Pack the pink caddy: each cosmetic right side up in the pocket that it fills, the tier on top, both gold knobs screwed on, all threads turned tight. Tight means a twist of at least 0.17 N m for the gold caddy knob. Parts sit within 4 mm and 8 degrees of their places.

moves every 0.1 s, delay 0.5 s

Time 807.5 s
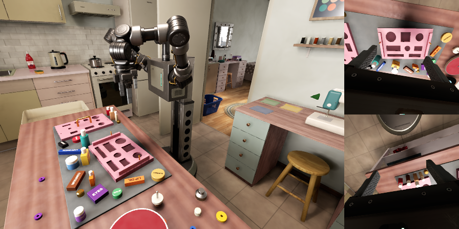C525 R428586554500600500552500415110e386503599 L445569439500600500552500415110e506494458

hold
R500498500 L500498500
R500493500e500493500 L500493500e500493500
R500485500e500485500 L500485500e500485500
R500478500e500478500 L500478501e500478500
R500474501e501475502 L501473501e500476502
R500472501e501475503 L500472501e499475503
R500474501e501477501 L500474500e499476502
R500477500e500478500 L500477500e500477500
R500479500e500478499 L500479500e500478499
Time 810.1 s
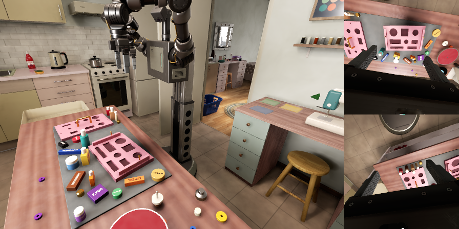C525 R428552554500600500552500415110e385469599 L445535439500600500552500415110e506460458

L504498497500502501500
L507497494500504502500
L510495492500506503500e516498500
L514495490500508505500e522497501
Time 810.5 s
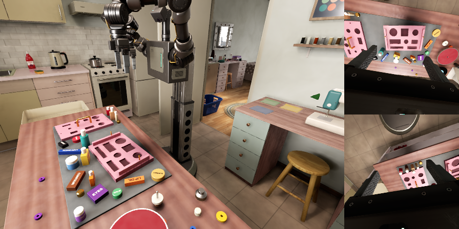C525 R428552554500600500552500415110e386469599 L445535439500600500552500415110e506460458

L516495490500510506500e526497501
L518495489499511506500e530500500
L520495488499513507500e534501499
L522497488499515508500e538503499
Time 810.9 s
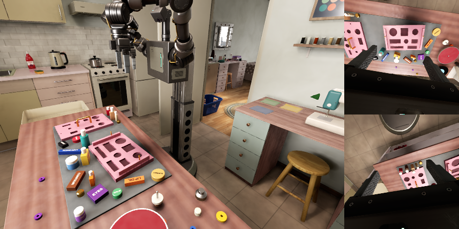C525 R428552554500600500552500415110e386469599 L447534437498600500549501413110e510460457

L524498489500517510500e541506500
L524500490499518511500e544509500
L524503492499520513500e546513500
L522505495498522514500e547517499
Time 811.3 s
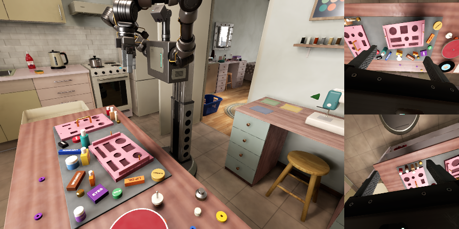C525 R428552554500600500552500415110e386469599 L454532433490599500536504407110e522460457

L521509498498523515500e547522499
L518511501497523516500e546526498
L516515503497521517500e545532497
L514519504497519517500e542538495
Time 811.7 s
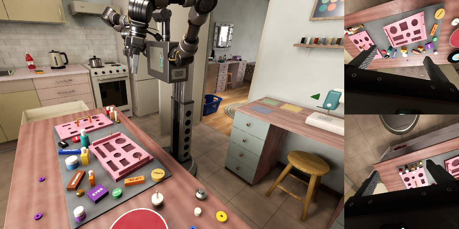C525 R428552554500600500552500415110e385469599 L462532429478598503516507401110e535462457

L512524504499515516500e537543493
L509529505502510514500
L505535506505505512500
L501540508507502508500e518553486
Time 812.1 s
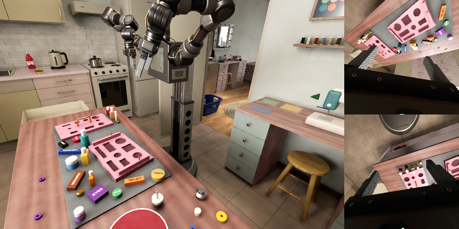C525 R428552554500600500552500415110e385469599 L471536428458590511479502402110e558473456

L496543512509500505500e509554484
L490545516510500502500e500555481
L484544521510502500500e491552480
L478542526509504499500e483550479
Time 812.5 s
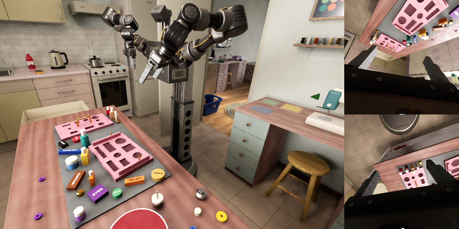C525 R428552554500600500552500415110e386469599 L475544429444581519463496407110e569487453

L474539531508506498500e475545479
L470534534506509496500e467539478
L470529535504511495500e462530478
L470526537501512494500e456525479
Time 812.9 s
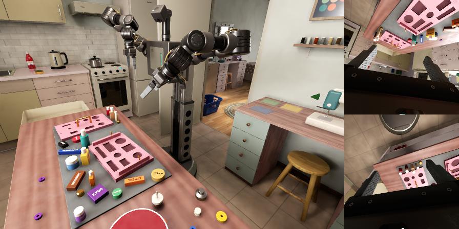C525 R428552554500600500552500415110e385469599 L473563434437572531461505408110e572513445

L472521535498513494500e455513482
L476518533496514494500e453507483
L479513528494514493500e452499487
L483511525492514492500e450495488
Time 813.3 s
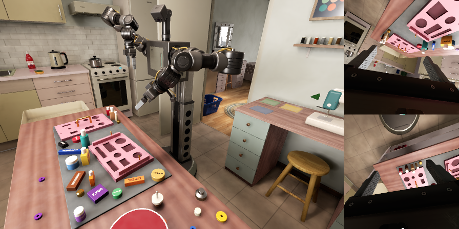C525 R428552554500600500552500415110e385469599 L464577445442570542454515412110e564526439

L486508520489513492500e452485490
L489507514488513493500e456481493
L492504508487512493500e459477496
L495502503486511493500e460476500
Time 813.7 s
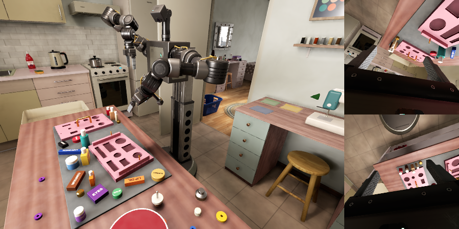C525 R428552554500600500552500415110e386469599 L453586459456574550441518422110e546533431

L497500499485510493500e464473501
L499498495485509493500e468471503
L500496491485507494500e473471505
L501494489485506495500e477473506
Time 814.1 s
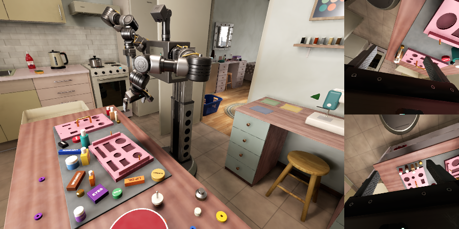C525 R428552554500600500552500415110e386469599 L447590467475586545427514433110e523526427

L501493488486505495500e479473507
L502493488488504495500e481474508
L502493487489504496500e485476508
L502493488490503497500e489482506
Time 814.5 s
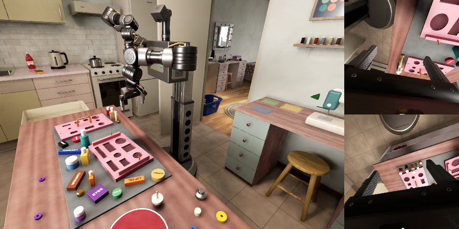C525 R428552554500600500552500415110e386469599 L446591467487594531421509440110e513518428

L502493491492502498500e491486506
L501494493494501498500e492489505
L501496495496501498500e496492503
L500498497e498497501
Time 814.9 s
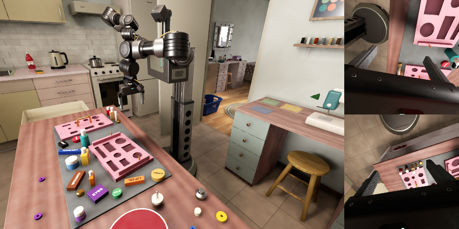C525 R428552554500600500552500415110e386469599 L446588462496599513417504445110e504508431

Le500499500
hold
hold
hold
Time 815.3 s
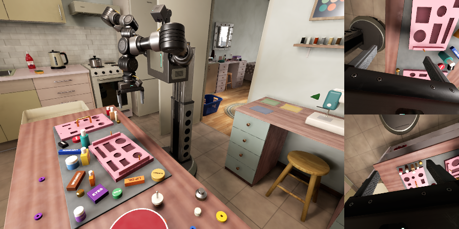C525 R428552554500600500552500415110e386469599 L447585458499600502415500447110e501501433

B500500503
B500500508
B500500516
L501500500 B500500524
L502500499 B500500532
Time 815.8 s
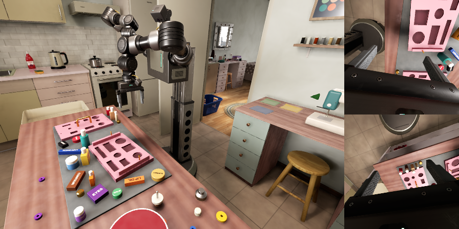C525 R428552554500600500552500415110e386469599 L447585457500600500415500448110e500500434

B500500540
B500500546
L501500500 B500500552
R501499499 B500500557
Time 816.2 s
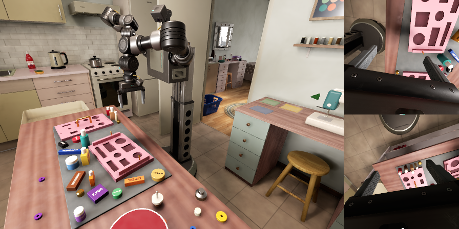C525 R428552553500600500554500416110e385469597 L449585457500600500416500446110e503500434

B500500564
B500500568
L501500500 B500500573
B500500577
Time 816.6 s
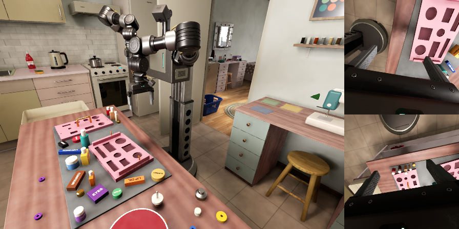C525 R432552545500600500563500422110e385469585 L464585452500600500422501437110e520500435

B500500581
L501499501 B500500583
B500500586
B500500588
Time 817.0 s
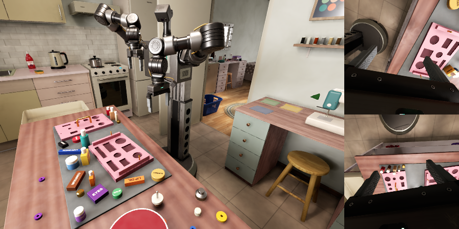C525 R442552532500600500577500437110e389469558 L492585447500600500437500423110e554500444

B500500588
B500500588
B500500590
B500500589
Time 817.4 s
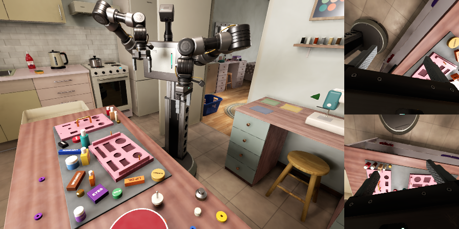C525 R455552522500600500589500454110e395469539 L521585449500600501454501411110e579500455

B500500586
B500500583
B500500581
B500500578
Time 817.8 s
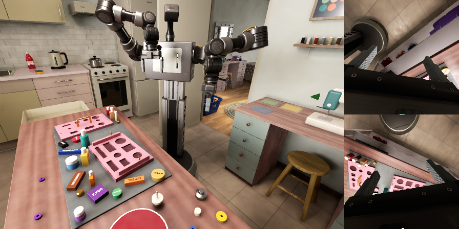C525 R472552512500600500597500477110e411469515 L555585458500600501477500403110e609500479

B500500573
B500500569
L499500500 B500500564
B500500558
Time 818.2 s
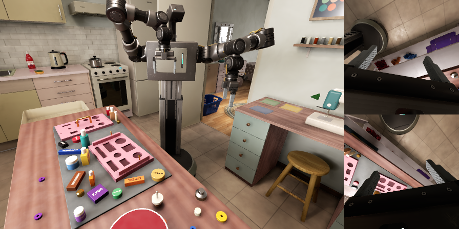C525 R492552508500600500600500502110e431469495 L585585476500600500502500400110e632500510

R499500500 B500500551
B500500546
L499500499 B500500539
B500500532
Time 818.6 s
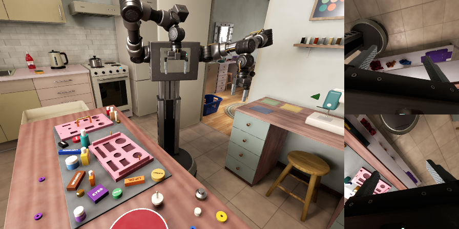C525 R510552508500600500597500525110e457469480 L609585499500600500525500403110e648500547

R499500500 B500500523
L499499499 B500500516
R498500499 B500500509
B502500503
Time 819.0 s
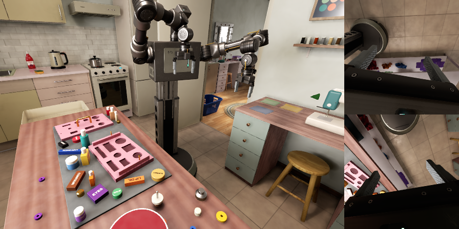C525 R520552510500600500593500538110e469469476 L619585514500600500538500407110e651500563

L499500499 B510500500
B521500499
L501501497500500500500 B533500499
B543500500
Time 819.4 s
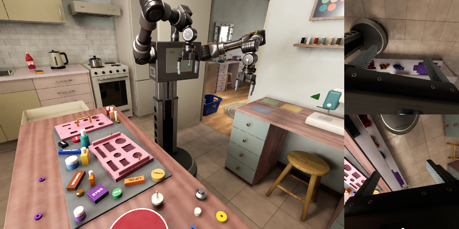C525 R526552512500600500590500545110e477469474 L624585523500600500545500410110e652500574

B552500500
B559500500
B565500499
B569500500
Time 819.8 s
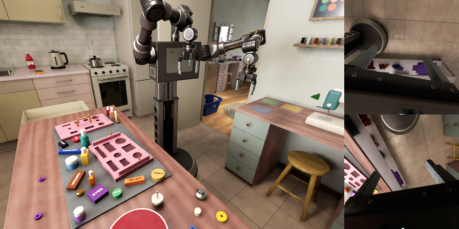C525 R527551510500600499589500545110e479469471 L625584521500600500545500411110e654500571

B571500500
B570500500
B568500500
B564500500
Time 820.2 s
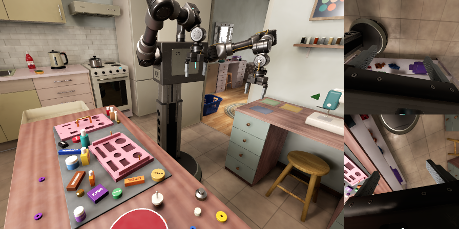C525 R537552491500600500589500545110e488469453 L635585502500600500545500411110e663500553

B559500500
B551500500
B541500500
B531500500
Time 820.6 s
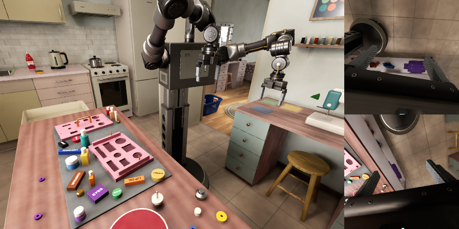C525 R552552461500600500589500545110e504469421 L650585472500600500545500411110e679500521

B520500500
B509500500
hold
B500500500
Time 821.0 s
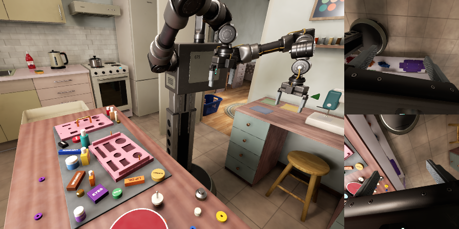C525 R562552441500600500589500545110e514469401 L660585452500600500545500411110e689500502

B502500500
B503500500
B504500500
B505500500
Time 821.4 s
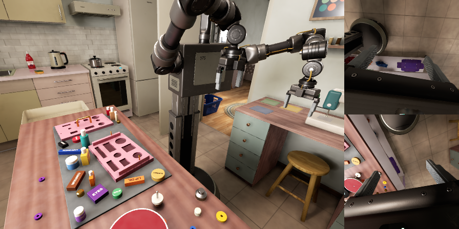C525 R565552434500600500589500545110e516469397 L663585445500600500545501411110e691500497

B507500500
B507500500
B508500500
B508500500
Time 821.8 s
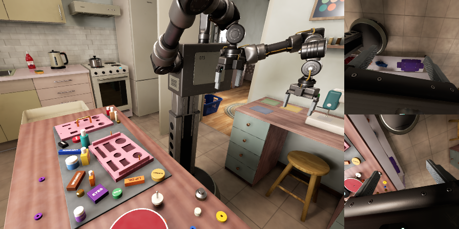C525 R565552435500600500589500545110e517469396 L663585445500600500545500411110e692500496

B509500500
B510500500
B510500500
B510500500
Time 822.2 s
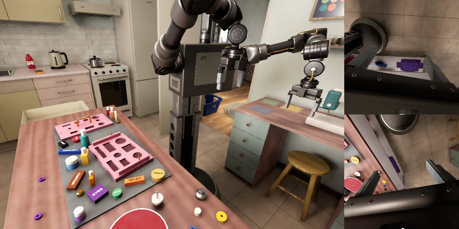C525 R566552432500600500589500545110e518469394 L664585443500600500545500411110e693500494

B511500500
B512500500
B512500500
B511500500
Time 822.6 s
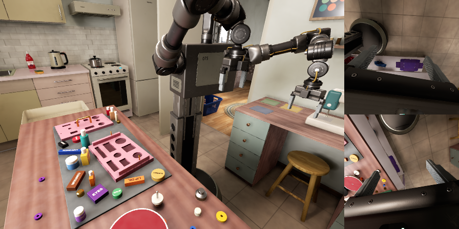C525 R568552428500600500589500545110e520469390 L666585439500600500545500411110e695500490

B511500500
B511500500
B511500500
B511500500
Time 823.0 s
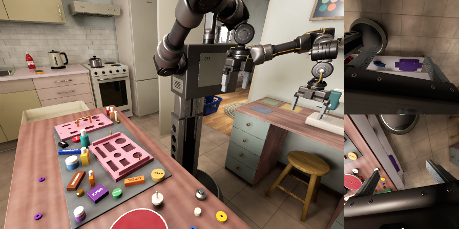C525 R570552425500600500589500545110e521469387 L668585436500600500545500411110e696500487

B511500500
B510500500
B509500500
B509500500
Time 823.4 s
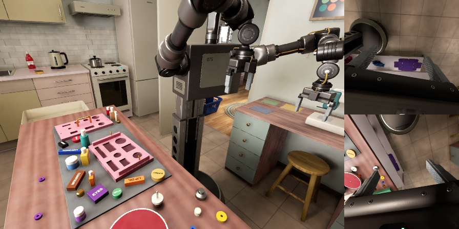C525 R572552421500600500589500545110e524469383 L670585431500600500545500411110e698500483

B509500500
B508500500
B507500500
B506500500
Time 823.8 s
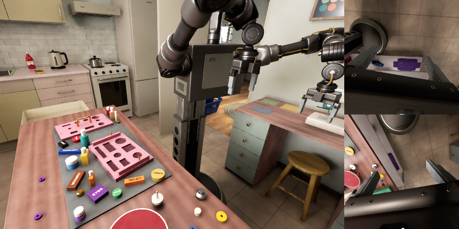C525 R574552416500600500589500545110e526469379 L672585427500600500545500411110e700500479

B505500500
B504500500
B503500500
hold
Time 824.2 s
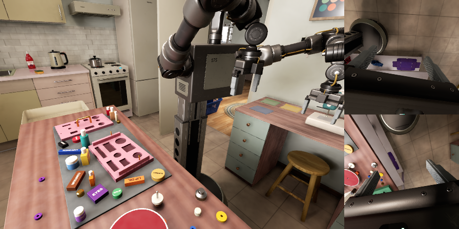C525 R576552413500600500589500545110e527469375 L674585424500600500545500411110e702500475

B501500500
hold
hold
hold
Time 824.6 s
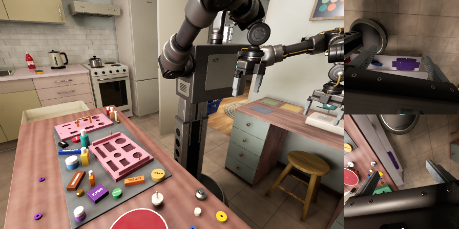C525 R577552411500600500589500545110e528469373 L675585422500600500545500411110e703500474

hold
hold
hold
hold
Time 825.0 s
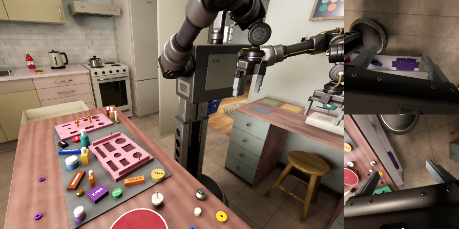C525 R577552411500600500589500545110e528469373 L675585422500600500545500411110e703500473

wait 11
B500500498
B500500492
B499500482
B499500470
R498500499 L498499499 B498500460
L498499498 B498500450
B498500442
B498500435
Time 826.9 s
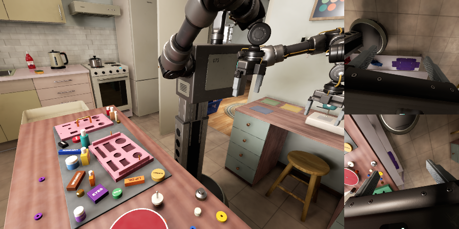C525 R576552411500600500590500544110e526469374 L674585420500600500544500410110e703500470

R499500500 L499500500 B497500429
L499500500 B497500423
B497500418
B497500416
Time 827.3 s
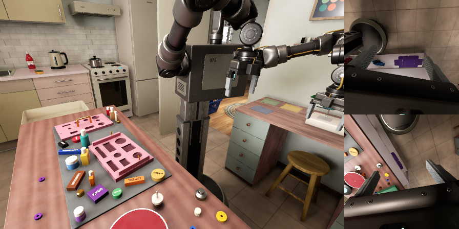C525 R568552409500600500594500535110e515469377 L667585409500600500535500406110e700500456

B497500415
B497500416
B497500417
B497500420
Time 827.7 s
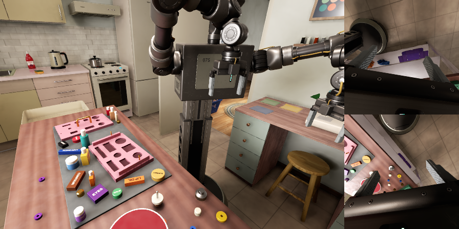C525 R552552408500600500599500515110e494469387 L649585388500600500515500401110e691500428

B497500424
B497500430
B497500437
B498500445
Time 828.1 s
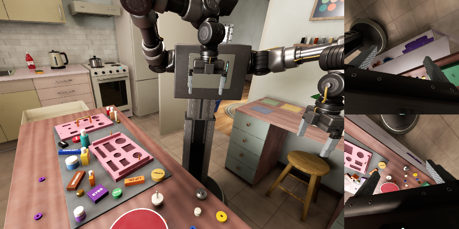C525 R533552411500600500600500491110e471469404 L621585368500600500491500400110e673500397

B498500454
L501500500 B499500463
B499500473
L502500500 B500500484
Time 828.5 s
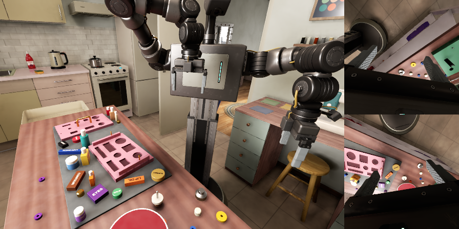C525 R516552418500600500595500470110e455469425 L594585357500600500470500405110e650500374

R502500499 L502500500
hold
hold
hold
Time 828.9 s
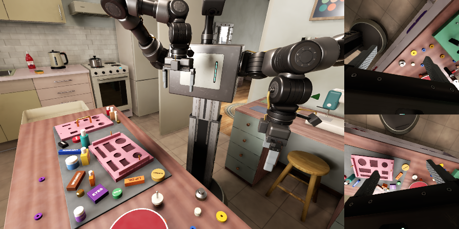C525 R507552424500600500590500457110e447469439 L575585353500600500457500410110e633500362

hold
hold
R498498498500502500465
R498499494500504500500
